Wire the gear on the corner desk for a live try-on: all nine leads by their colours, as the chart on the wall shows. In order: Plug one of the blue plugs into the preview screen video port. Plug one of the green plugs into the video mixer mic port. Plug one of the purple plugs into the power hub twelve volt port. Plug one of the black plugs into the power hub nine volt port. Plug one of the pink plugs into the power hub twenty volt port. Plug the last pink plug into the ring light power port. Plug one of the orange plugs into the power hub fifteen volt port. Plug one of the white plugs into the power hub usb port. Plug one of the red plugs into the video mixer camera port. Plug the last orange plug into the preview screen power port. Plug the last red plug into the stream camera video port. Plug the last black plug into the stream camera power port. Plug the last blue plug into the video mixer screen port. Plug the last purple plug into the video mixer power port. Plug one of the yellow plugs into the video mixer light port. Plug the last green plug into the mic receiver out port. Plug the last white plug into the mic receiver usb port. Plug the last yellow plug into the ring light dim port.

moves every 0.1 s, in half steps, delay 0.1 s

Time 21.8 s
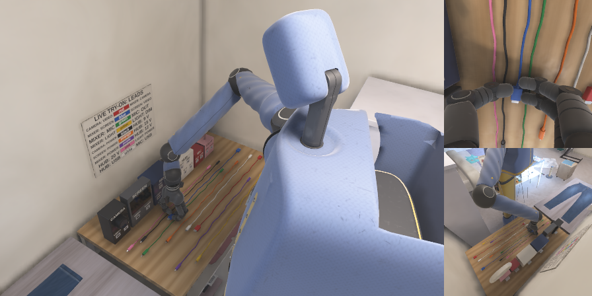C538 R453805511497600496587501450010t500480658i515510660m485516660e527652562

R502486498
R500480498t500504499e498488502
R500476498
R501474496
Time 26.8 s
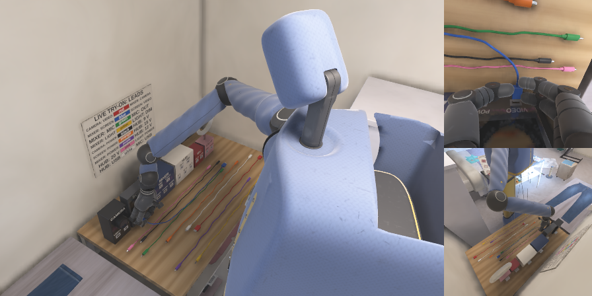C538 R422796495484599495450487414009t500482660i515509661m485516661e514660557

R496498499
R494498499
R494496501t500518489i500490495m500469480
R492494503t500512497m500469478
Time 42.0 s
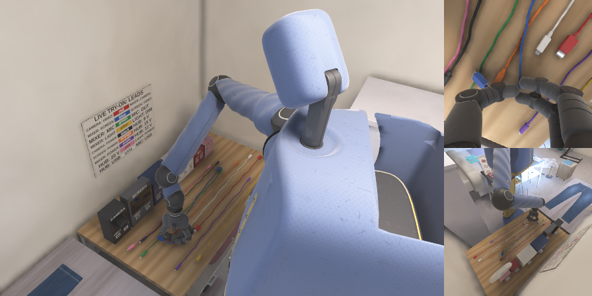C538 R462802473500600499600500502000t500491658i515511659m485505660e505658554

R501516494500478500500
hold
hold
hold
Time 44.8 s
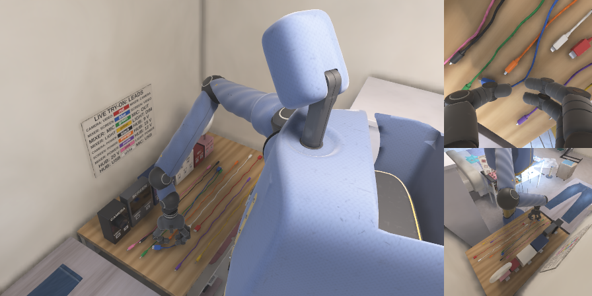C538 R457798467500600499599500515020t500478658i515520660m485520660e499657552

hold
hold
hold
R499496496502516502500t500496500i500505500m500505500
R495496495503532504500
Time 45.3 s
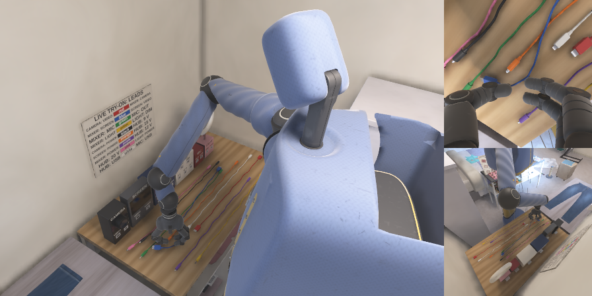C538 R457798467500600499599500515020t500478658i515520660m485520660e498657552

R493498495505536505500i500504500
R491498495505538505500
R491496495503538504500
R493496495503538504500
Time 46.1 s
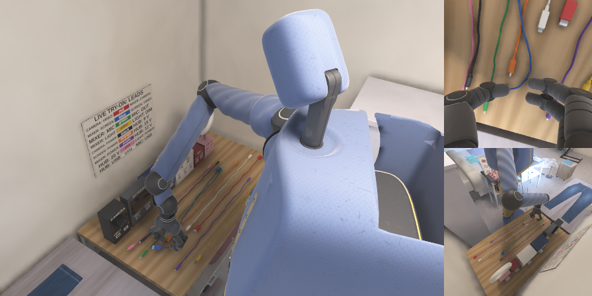C538 R453798466494600507591508459029t500474658i515525660m485525660e494662548

R491498495503536504500
R493498495505538505500
R493496493505538505500e478508485
R493496493505538505500e479506487
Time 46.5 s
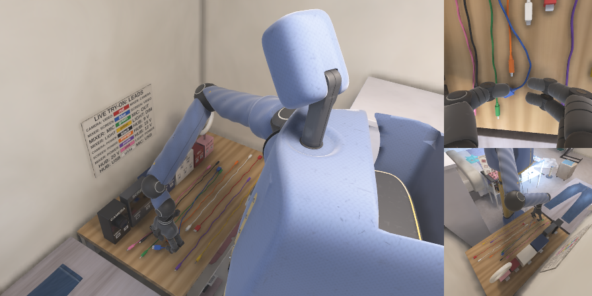C538 R451798466494599511578512438029t500474658i515525660m485525660e492664546

R491496495503538504500e483506488
R493498495503538504500
R491498495505538505500
R491498495505538505500e476506483
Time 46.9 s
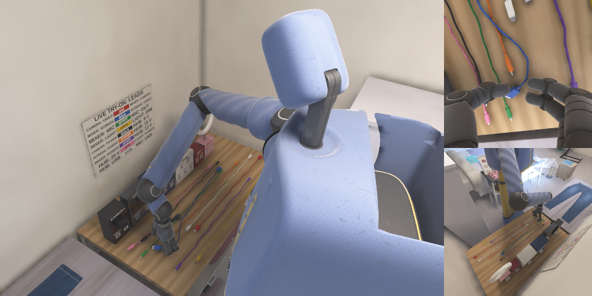C538 R449798465495598516554517417029t500474658i515525660m485525660e486666542

R491496495505536505500e460486481
R493496495505536505500e458480480
R491496493503538504500e462484479
R493498495503538504500e458474478
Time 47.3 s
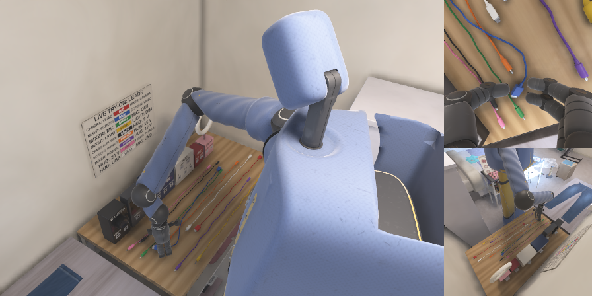C538 R447798465496598521532521408029t500474658i515525660m485525660e479664538

R495498495504534502500e463482477
R492496497504528502500
R497498496504520502500e487498492
R498498498502512502500e485488492
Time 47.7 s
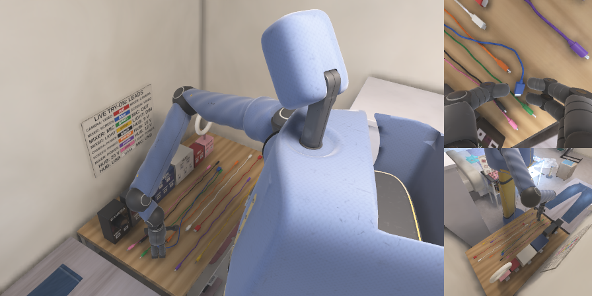C538 R445798464499597524507524403029t500474658i515525660m485525660e472661534

R500496498502506500500e483480494
R501496496e486482496
R501496496500500500500e494488499
hold
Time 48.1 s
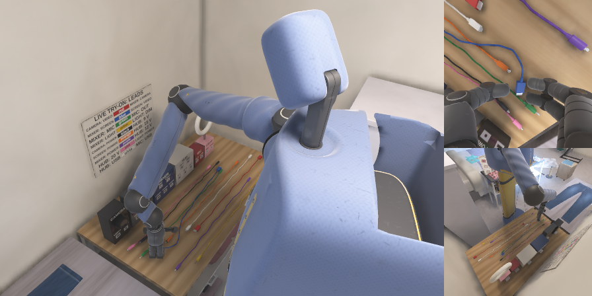C538 R444798464499597525501525403029t500474658i515525660m485525660e467657531

hold
R502498498
hold
hold
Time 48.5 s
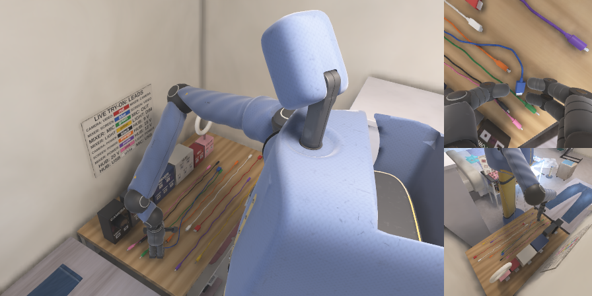C538 R444798464499597525501525403029t500474658i515525660m485525660e467657532

R503508492500504500500
R506518489500508500500
R505524493
R502522500
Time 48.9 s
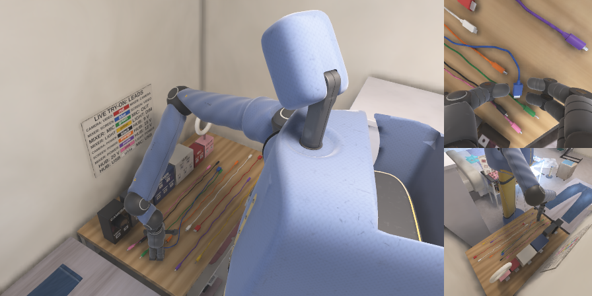C538 R445801463500597525498525403029t500474658i515525660m485525660e467659531

R502518502
R502512502
R502506500
hold
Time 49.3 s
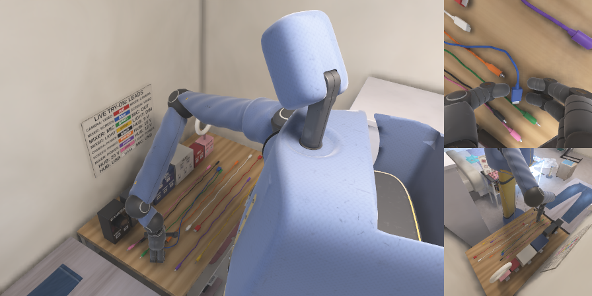C538 R445805464500597525498525403029t500474658i515525660m485525660e468662530

R500498498
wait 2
Rt500506500i500496500m500496500
R502496498t500507500i500495500m500495500
Rm500495500
R500498498i500495500m500495500
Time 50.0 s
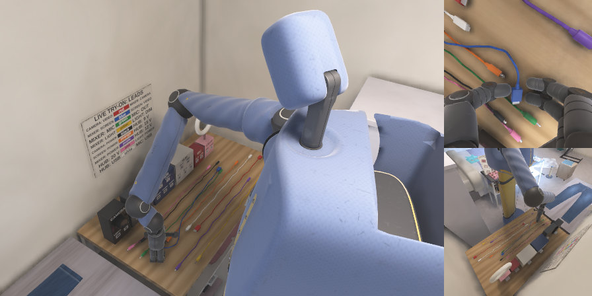C538 R445805464500597525498525403020t500479658i515521660m485521660e468662530

Rt500502500i500495500m500495500
Ri500495500m500495500
Rt500497500i500495500m500501500
Ri500495500
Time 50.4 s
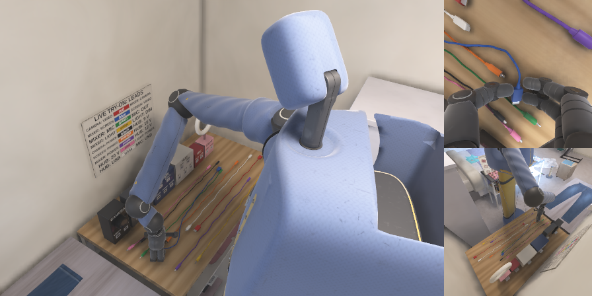C538 R445805464500597525498525403014t500481659i515517660m485518660e468662530

Ri500495500
Ri500495500
Ri500495500
Rt500502500i500501500m500499500
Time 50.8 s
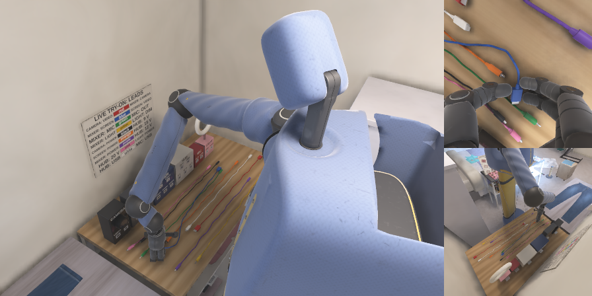C538 R445805464500597525498525403015t500478659i515510660m485519660e468662530

Rt500504499i500500499m500497499
Rt500506498i500498498m500496498
hold
Rm500497499
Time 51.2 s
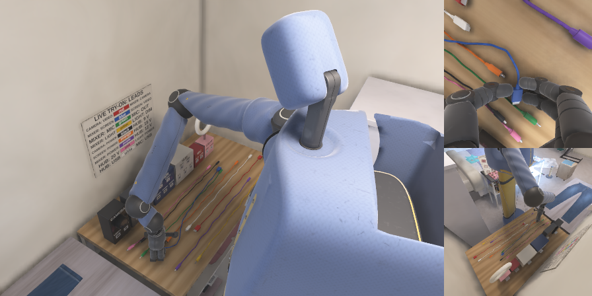C538 R445805464500597525498525403012t500480658i515511660m485518660e468662530

Ri500498499
hold
hold
Ri500497499
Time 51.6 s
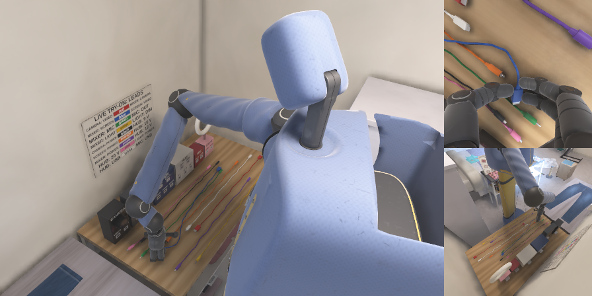C538 R445805464500597525498525403010t500481658i515510660m485518660e468662530

R502492498
R502486498
R500480498
R500478498t500503500i500497499m500497499
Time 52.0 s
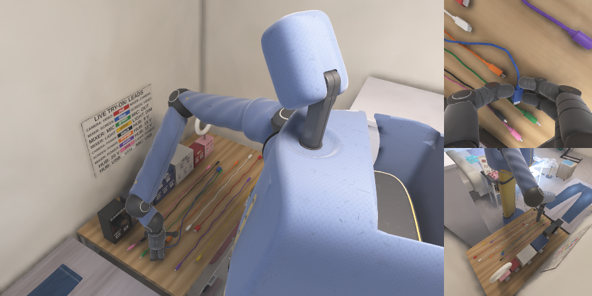C538 R445804464500597525498525403009t500482657i515510660m485517660e468662531

R502476498
R502476496
R502484496t500503499i500496498m500496499
hold
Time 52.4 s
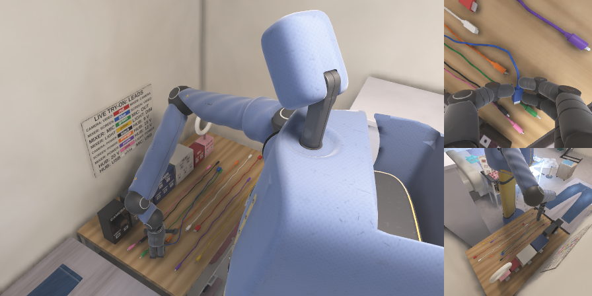C538 R445799464500597524498524403009t500482658i515510660m485517660e468659532

hold
R500496498t500504499m500496498
hold
hold
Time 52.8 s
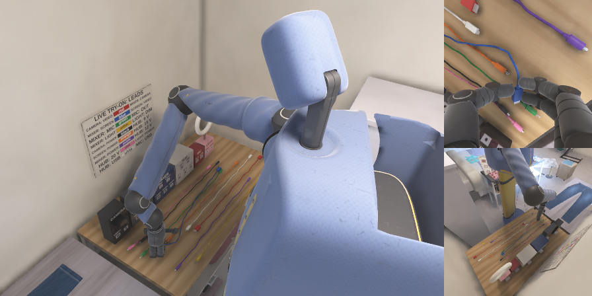C538 R445799464500597525498525403008t500482658i515510660m485517661e468659532

R502498498
hold
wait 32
R503498492500488500500e500494502
R506498487498474500500
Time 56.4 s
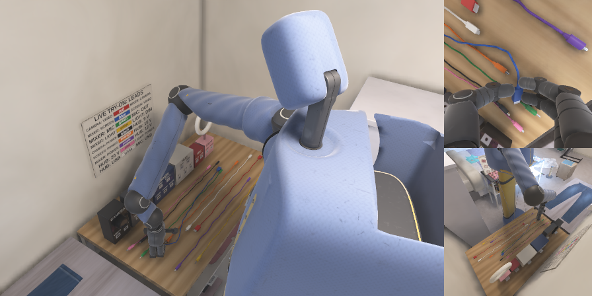C538 R445799464499597524501524403008t500483658i515510661m485517661e468658531

R506496483498466500500
R508496485498464500500
R508496485496466501500
R508498485494466499500
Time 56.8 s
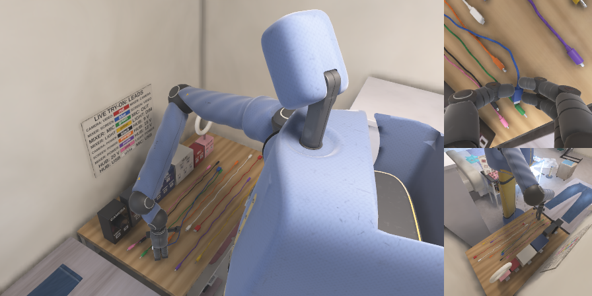C538 R446799461494597522522523405008t500483658i515510661m485517661e468658532

R506498485494466499500e518488518
R506496485494466499500e520490519
R506496485494468497500e521492521
R508498485494468497500e522494519
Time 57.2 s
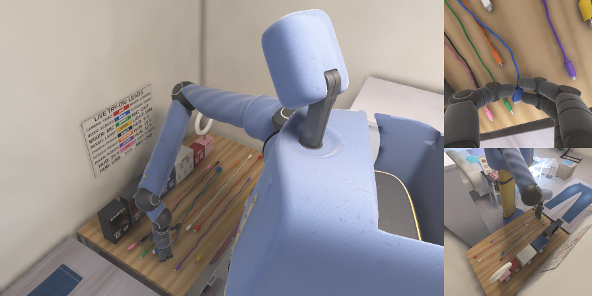C538 R447799458491598516546519413008t500483658i515510661m485517661e471656535

R506498485494466497500
R506500485494466497500
R506502487493466495500
R506504487493466495500
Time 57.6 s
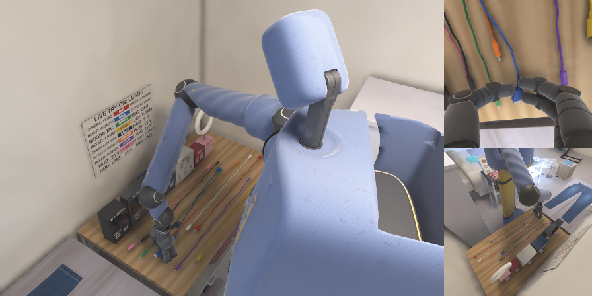C538 R448799455490599508569513428008t500483658i515510661m485517661e475655538

R506506485495466495500
R506506483495466493500e503496504
R506508485495466493500e500492502
R504508484493468493500
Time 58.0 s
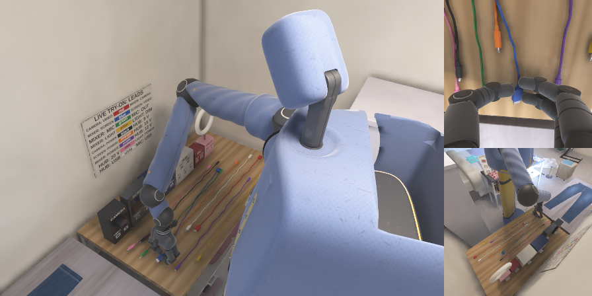C538 R449801452493600502585507448008t500483658i515510661m485517661e475654539

R506508485495466491500
R506508487497468492500
R503506490499480496500
R501504496498494498500
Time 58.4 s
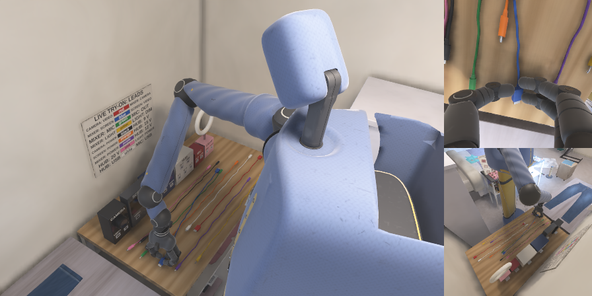C538 R450803449498600499594501466008t500483658i515510661m485517661e473654537

R502502498
hold
hold
hold
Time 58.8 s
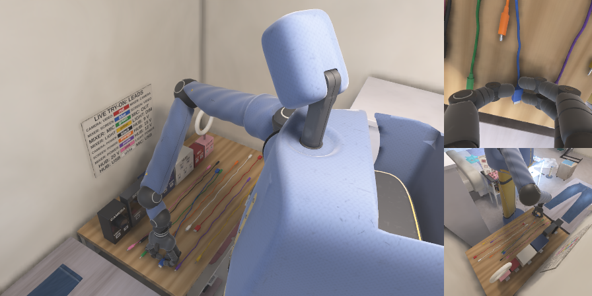C538 R450804449499600498594500467008t500483658i515510661m485517661e473654537

hold
R500496498t500503498i500497498
R500494498t500499499i500503499m500501498
Rt500493501i500512500m500506499
Rt500490502i500516500m500509500
Rt500491500m500508500
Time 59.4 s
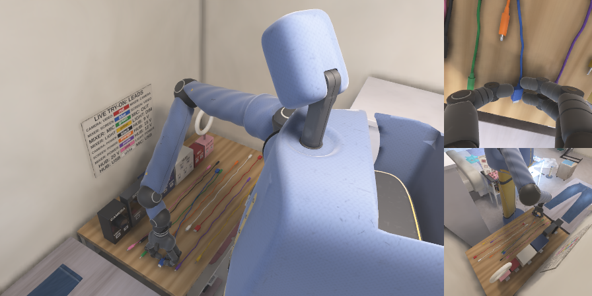C538 R450804449499600498594500467016t500479659i515516660m485520660e473654537

R502496498
R502488498
R502478498
R500474498
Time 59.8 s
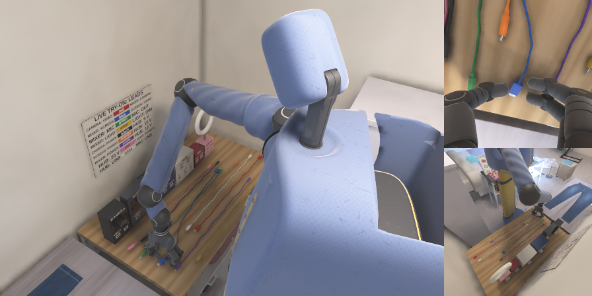C538 R450802449499600498594500467032t500472658i515526660m485526660e474654538

R500478498t500501501
R501484496
R501490496
hold
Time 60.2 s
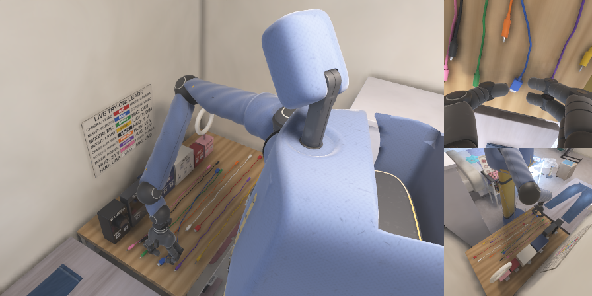C538 R450798449499600498594500467031t500472659i515526660m485526660e474651539

R502496498
hold
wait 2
R502502498500512502500i500499500m500499501e507502505
R504506501498526502500
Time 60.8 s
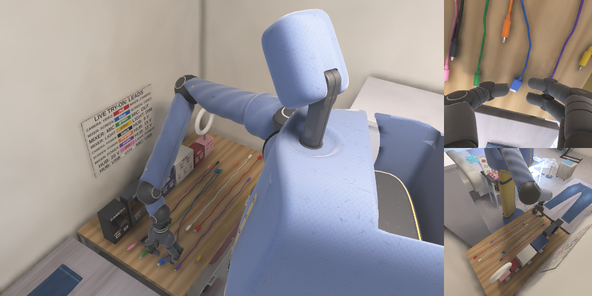C538 R450798449499600498594500466031t500473659i515526660m485526660e474651539

R506508503496530501500m500499500
R504508502496530501500
R504508502498530502500
R504510501498528502500
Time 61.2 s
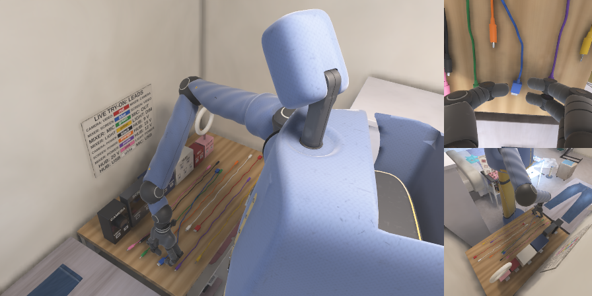C538 R451800450497600496584500446030t500473659i515525660m485525660e478653541

R504514499498518502500
R502518498
R500518498e502510498
R500516498e500508498
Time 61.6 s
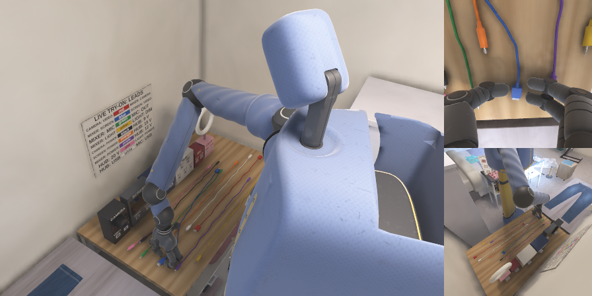C538 R451804450496600495578500437030t500473659i515525660m485525660e481657542

R500512498e504508501
R502510496e504508501
Re504506501
R500506498
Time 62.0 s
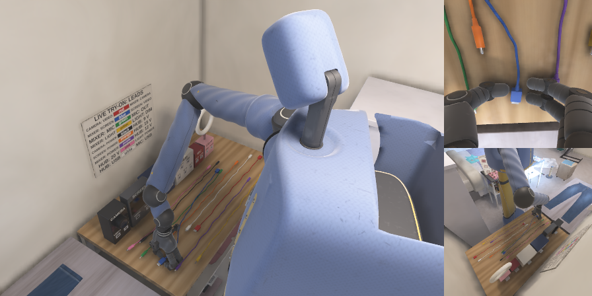C538 R451807450496600495578500437029t500473658i515524659m485525660e480658541

Rt500501500i500502502
hold
R500504498t500503500i500498502m500496500
R500498498t500504501i500497502
R500492498t500504501m500495501
Rt500504500i500496501m500495500
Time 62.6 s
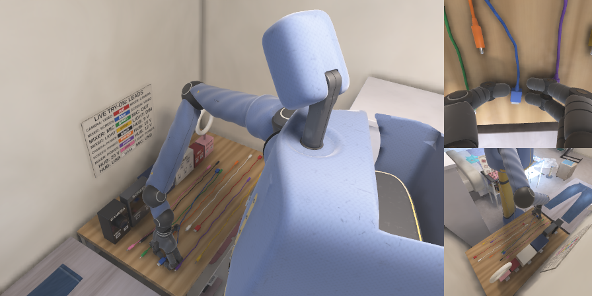C538 R451806450496600495578500437025t500475658i515523659m485523660e480658541

R501498496t500503500i500495500m500495500
Rt500503500i500495500m500495500
Rt500498500i500495500m500498500
Ri500495501m500501500
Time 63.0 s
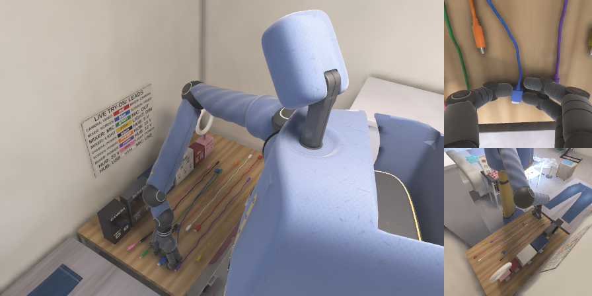C538 R451806450496600495578500437016t500479659i515518660m485518661e480658541

Ri500495500
Ri500495500
Ri500495500
Ri500495500
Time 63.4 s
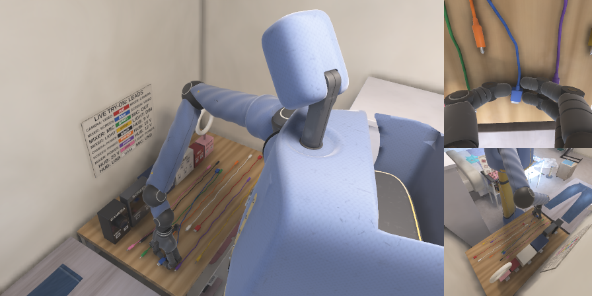C538 R451806450496600495578500437016t500477659i515513660m485519660e480658541

Ri500495500
Ri500495500
Ri500495500
Ri500495500
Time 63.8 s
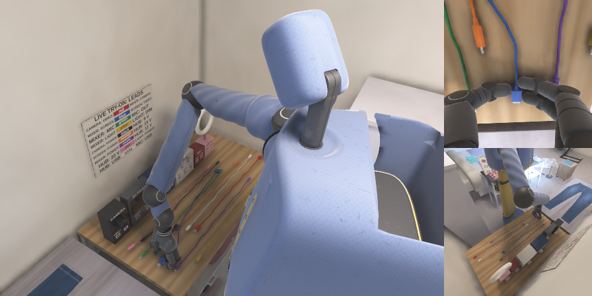C538 R451806450496600495578500437015t500476659i515508660m485519660e480658541

Rt500505499i500499499m500498499
Rt500507498i500498498m500496498
hold
Rt500505498m500497499
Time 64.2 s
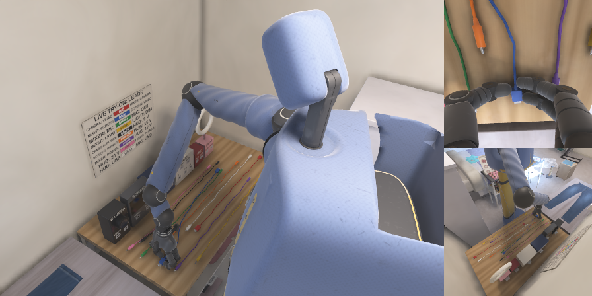C538 R451806450496600495578500437013t500478659i515507660m485519660e480658541

R502496498
R502492498
R500486498
R500480498
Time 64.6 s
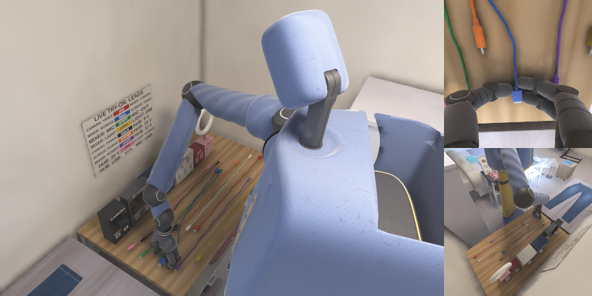C538 R451805450496600495578500437012t500478659i515507660m485519660e481658541

R500478498
R502476498
R502476498e501482506
hold
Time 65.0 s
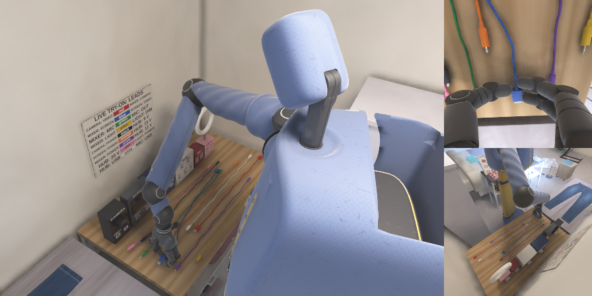C538 R451801450496600495578500437012t500478659i515507660m485519660e481655542

R500494498
hold
hold
R500480500500506500500t500508496i500494497m500493497
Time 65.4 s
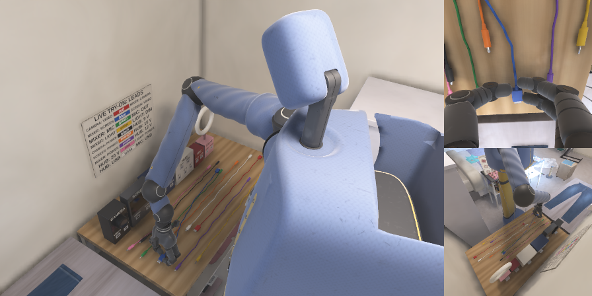C538 R451800450496600495578500437012t500478659i515507660m485519660e480654542

R498464504500514502500t500514493i500490494m500489495
R495458509498524502500t500518490i500486492m500485493
R492460517496532503500t500518490
R486464526496536503500m500485492
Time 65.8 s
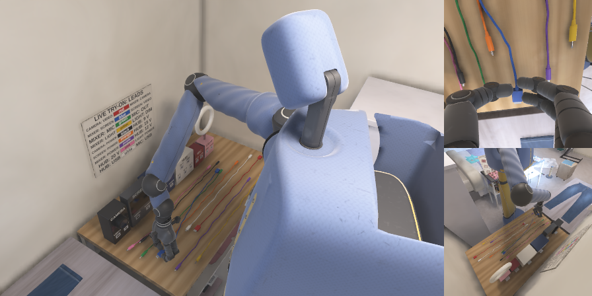C538 R450793452494600495569500428010t500480658i515507660m485518660e483651545

R486472532498536504500i500486492e539480527
R485482536498536504500t500519489i500484490m500483491e539484525
R483486536498538504500t500521487i500482489m500481490e543490526
R485490540498538504500t500523485i500480487m500479489e545494524
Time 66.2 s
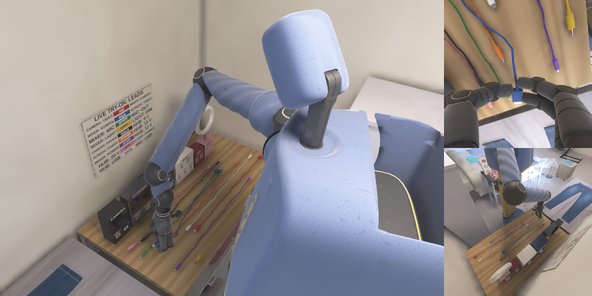C538 R446788461489599494543500410009t500481658i515506660m485518660e493647552

R485494540497536506500e544494522
R487498541499536506500t500522486i500482488m500480489
R487498541499536506500i500481488
R485498540499536506500t500520488i500483490m500482491
